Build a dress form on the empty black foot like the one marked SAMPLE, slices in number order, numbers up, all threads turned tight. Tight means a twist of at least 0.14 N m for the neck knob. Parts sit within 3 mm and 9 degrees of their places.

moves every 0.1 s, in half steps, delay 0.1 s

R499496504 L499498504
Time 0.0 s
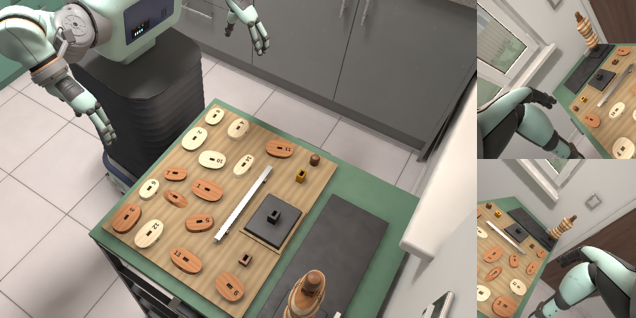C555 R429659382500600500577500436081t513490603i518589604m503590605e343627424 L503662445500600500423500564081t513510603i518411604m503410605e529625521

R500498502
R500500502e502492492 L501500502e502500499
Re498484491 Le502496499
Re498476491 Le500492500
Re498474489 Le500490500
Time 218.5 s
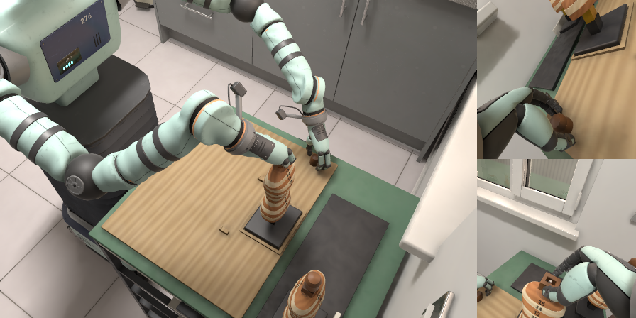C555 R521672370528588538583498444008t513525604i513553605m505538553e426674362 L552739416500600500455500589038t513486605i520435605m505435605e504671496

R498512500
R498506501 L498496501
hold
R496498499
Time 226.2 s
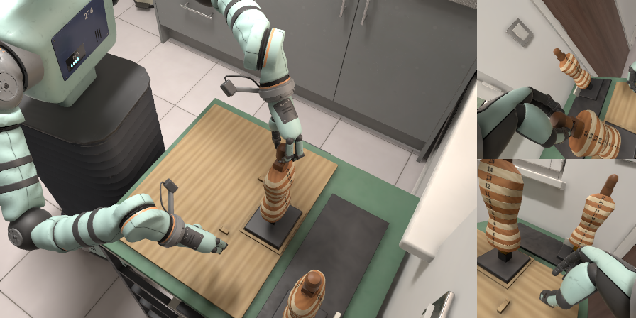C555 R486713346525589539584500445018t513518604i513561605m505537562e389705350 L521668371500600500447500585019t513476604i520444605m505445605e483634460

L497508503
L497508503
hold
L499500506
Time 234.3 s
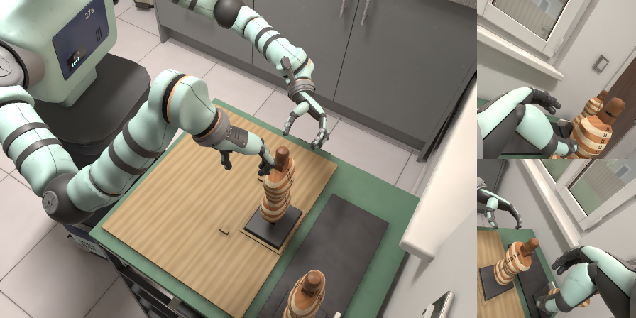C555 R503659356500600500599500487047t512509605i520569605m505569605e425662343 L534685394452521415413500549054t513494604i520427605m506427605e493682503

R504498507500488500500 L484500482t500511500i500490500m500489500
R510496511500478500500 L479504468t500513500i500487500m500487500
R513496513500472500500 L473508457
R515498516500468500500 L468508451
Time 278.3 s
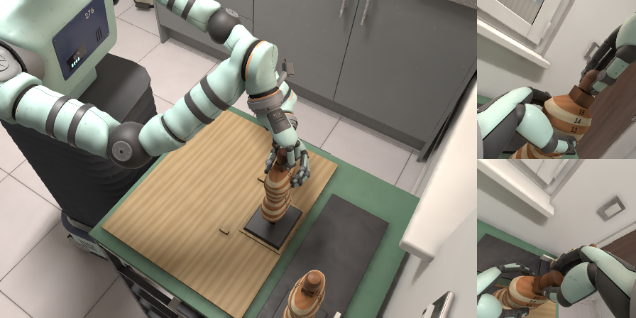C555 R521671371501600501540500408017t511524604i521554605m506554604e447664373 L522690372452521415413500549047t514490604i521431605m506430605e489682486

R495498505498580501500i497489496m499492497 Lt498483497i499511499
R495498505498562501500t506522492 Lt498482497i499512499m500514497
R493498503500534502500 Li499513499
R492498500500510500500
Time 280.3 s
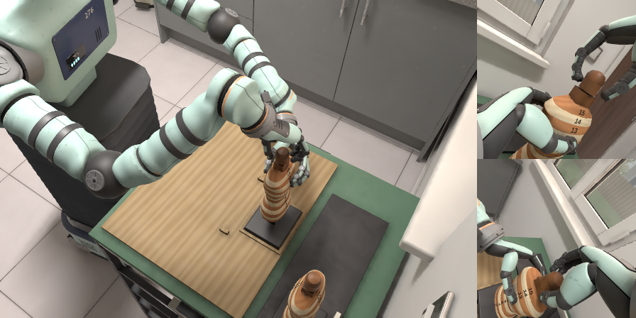C555 R521671371499600499600501506032t512517604i520562605m505561605e438666358 L522690372452521415413500549047t514491604i520432605m506430605e489682487

R498496501502398499500
R500494502502402499500
R499496504502418500500
R497496503500438500500
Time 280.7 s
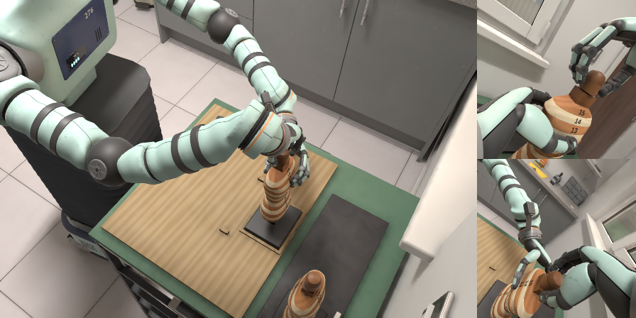C555 R521671371500600500569500573032t512517604i520562605m505561605e441659361 L522690372452521415413500549047t514491604i520432605m506430605e489682486

R495496503499466498500
hold
hold
hold
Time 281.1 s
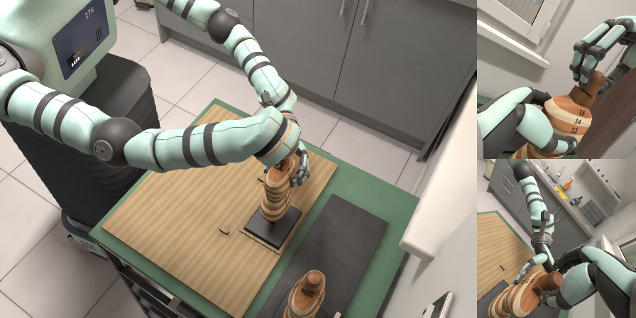C555 R521671371501600500551500586032t512517604i520562605m505561605e445651365 L522690372452521415413500549047t514491604i520432605m506430605e489682486

R498498501
Rt500502500i500498500m500499500
Rt500505500i500493500m500493500
Rt500505500i500490500m500491500
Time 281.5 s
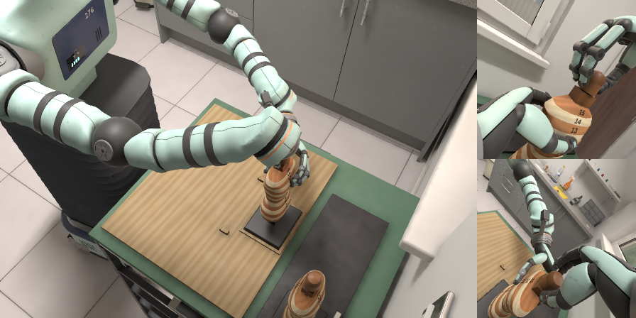C555 R521671371500600500551500586031t513518604i520561605m505561605e445651365 L522690372452521415413500549047t514491604i520432605m506430605e489682487

R496498501500502500500t500505500i500495500m500496500
Rt500504500i500496500m500496500
R496498501500502500500t501510498i499496499m500497499
Rt502521493i498489497m500490496
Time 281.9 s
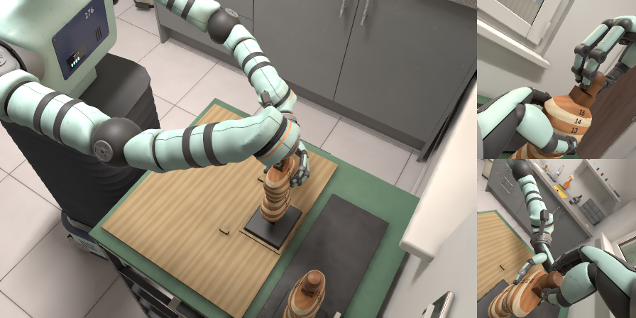C555 R521671371500600500552500585021t513521605i521555606m505555605e445651365 L522690372452521415413500549047t514491604i520432605m506430605e489682486

R496498501500502500500t504532486i497484494m499485493
Rt504530487
Rt503530487i497483494m499484493
Lt497482497i499509499
Rt502528488m500485494
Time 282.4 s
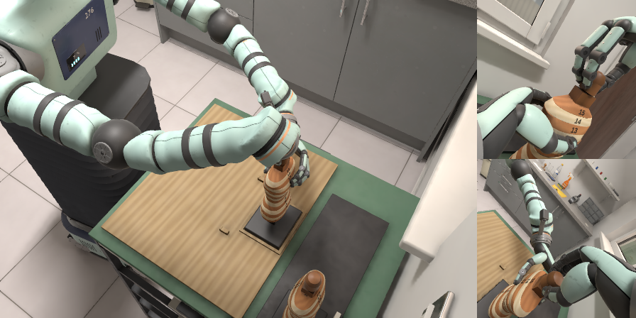C555 R521671371500600500553500585018t513524604i520554605m505554605e445652365 L522690372452521415413500549047t514491604i520432605m506430605e489682486

Rt502526490i498485495m500487495
R498496501500504500500t501520493i498488496m500490496
R498498501500522500500t500514496i499491497m500492497
R496498501500546500500t500513496i499492497m500493497
R496498501500572500500e475558474
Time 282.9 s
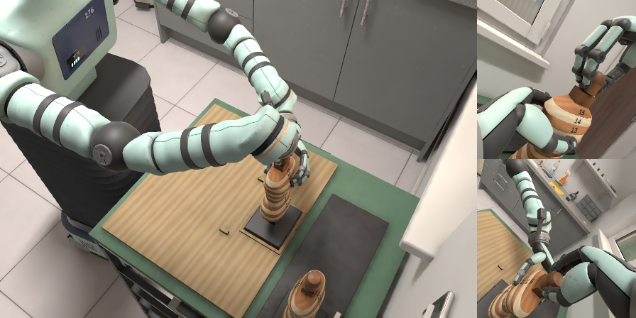C555 R521671371500600500559500580018t512523604i520554605m506554605e444654364 L522690372452521415413500549047t514491604i520432605m506430605e489682486

R496498501500590500500t502516496m499492497
R496498501500596500500t504519494i498491497m499490496
R498498501502598500500t505524491i497489496m499487494
R500498502502600500500t505524491i497488496e503508507
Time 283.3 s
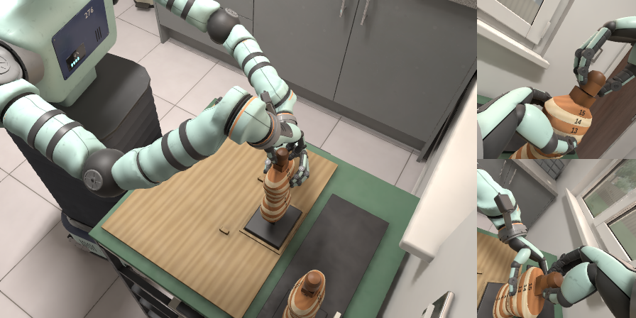C555 R521671371500600499596500529018t511523604i521553605m505554605e438665357 L522690372452521415413500549047t513491604i520432605m506430605e489682486

R500498502500600500500m500488495
R499498504500598500500
R498498501500598500500
R498498501500600500500
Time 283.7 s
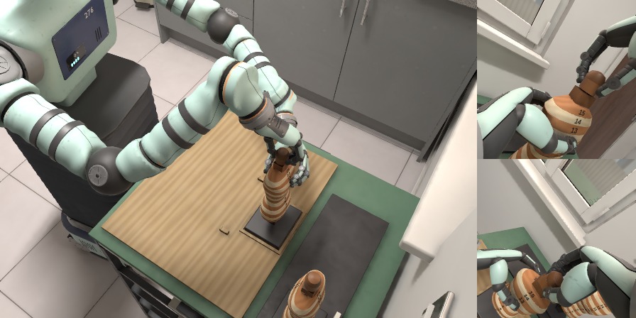C555 R521671371500600500589500455018t511524604i521553605m505554605e440665361 L522690372452521415413500549047t513491604i520432605m506430605e489682486

R500498502500600500500t505522492
R500498502500600502500
R498496501500598502500t505521493i498490497m499490496 Lt497483498
R495498505498582501500t505521493e532446592
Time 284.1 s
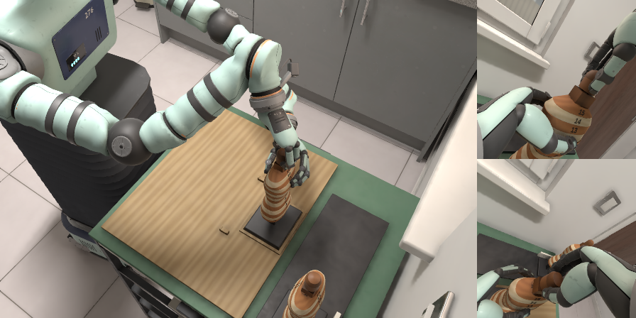C555 R522671371501600501532501405018t512523604i520553605m506553605e448660376 L522690372452521415413500549047t514490604i520432605m506430605e489682486

R492498506498562501500t505521493i498491497m499491496
R493498504500536502500t505520493i498491497
Lt497482497i499510499
R492498500500502500500
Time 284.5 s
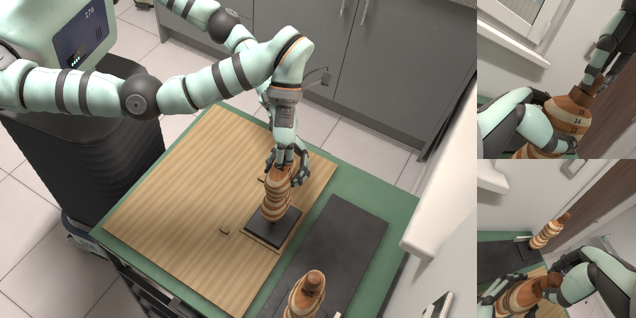C555 R522671371500600500485500401018t512523604i520553605m505553605e453648391 L522690372452521415413500549047t513490604i520431605m506430605e489682486

hold
hold
Rt504517495i498492498m500493497
R493498503500494500500t501507499i499497499m500497499
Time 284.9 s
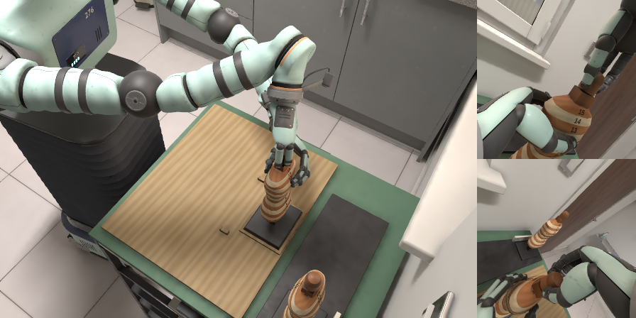C555 R522671371500600500484500401018t512523604i520553605m504553605e453647391 L522690372452521415413500549047t513490604i521431605m506430605e489682486

R494498501500474500500t500499500i500501500m500501500
R494498499500450500500t500499500m500501500
R492498498500426500500t500499500i500502500m500502500
R492498500502408500500t500499500i500502500m500502500
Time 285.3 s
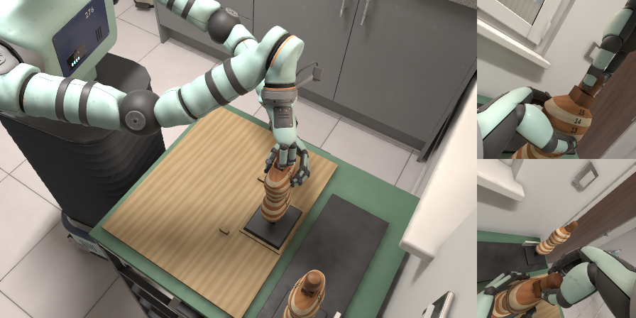C555 R522671371500600500511500401022t512520605i520554605m504555605e452656387 L522690372452521415413500549047t513490604i521432605m506430605e489682486

R494500501502400500500t500496500i500506500m500505500
R494500501500398500500t500495500i500506500m500506500
R496498501500398500500t500497500m501505500
R498496500502400500500
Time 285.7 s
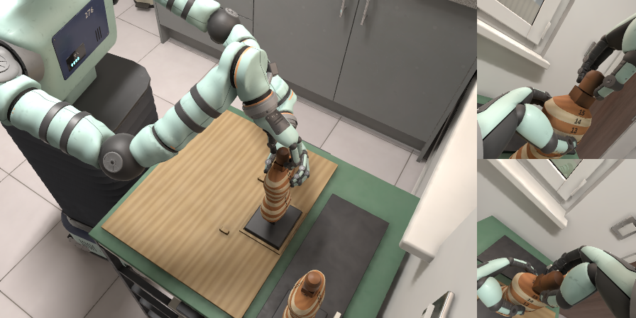C555 R521671371500600499576499436031t512517605i520560605m504560605e443665367 L522690372452521415413500549047t513490604i521432605m506430605e489682486

R498496500502400500500
R498496500502398500500
R498496500502398500500
R500498500502400500500
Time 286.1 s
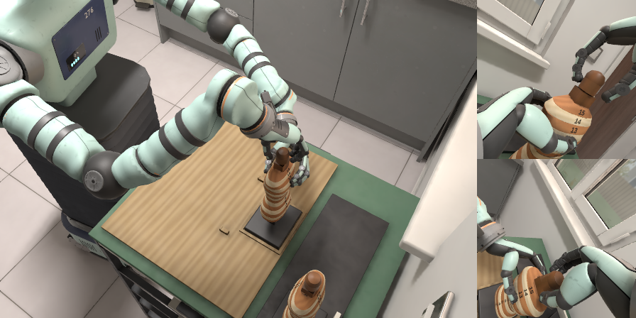C555 R521671371499600499600501507033t512516605i520561605m505562605e438666358 L522690372452521415413500549047t513490604i521432605m506430605e489682486

R500496500502400499500
R500496502502404499500
R498496501500418500500
R498496501500438500500
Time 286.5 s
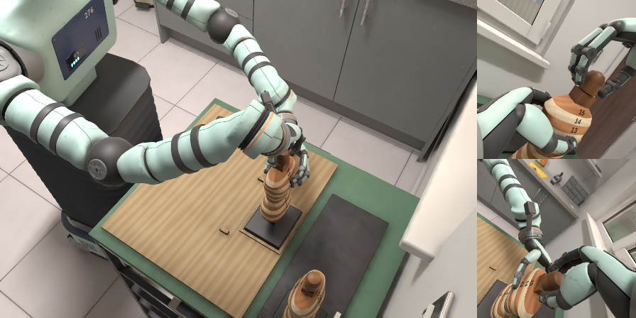C555 R521671371500600500569500573033t512516605i520561605m505562605e441659361 L522690372452521415413500549047t513490604i521432605m506430605e489682486

R497496503500466500500
hold
hold
hold
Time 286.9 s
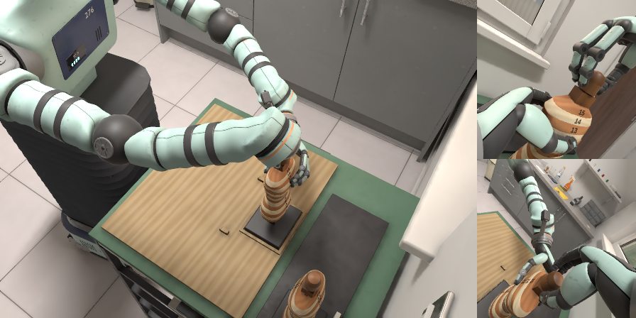C555 R521671371500600500551500586033t512516605i520561605m505562605e445650366 L522690372452521415413500549047t513490604i521432605m506430605e489682486

hold
Rt500506500i500495500m500496500
R496498501500502500500i500494500m500495500
Rt500506500
R496498501500502498500t500505500i500494500m500495500
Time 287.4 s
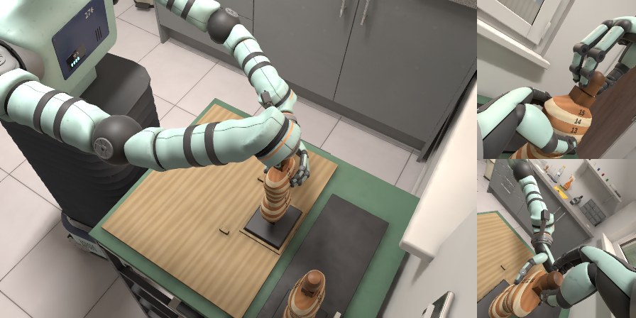C555 R521671371500600500552500586026t512520605i520558606m505559605e445650366 L522690372452521415413500549047t513490604i521432605m506430605e489682486

Rt500505500i500497500m500495500
R498498501500502500500t500501500i499498500m500497500
Rt502512496i499493498m500496498
R496498501500502500500t503523492i498488496m499491496
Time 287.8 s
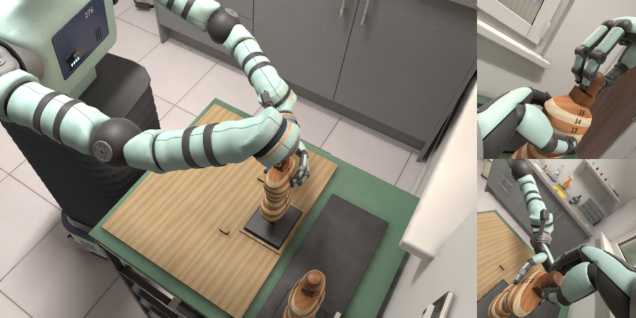C555 R521671371500600500553500585021t512522605i521556606m505555606e445651365 L522690372452521415413500549047t513490604i521432605m506430605e489682486

Rt502520493i498490496m500493496
Rt502519494i498489497m500491497
Rt503519494
Rt503520493i498488496
